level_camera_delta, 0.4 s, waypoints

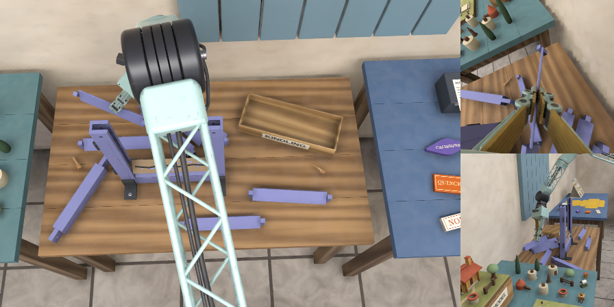R -360 1272 669, -56 83 -4, 40 32 86, 5. Camera 1428, 0 93 37, 100 0 0

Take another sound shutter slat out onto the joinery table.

R465585528507505498495
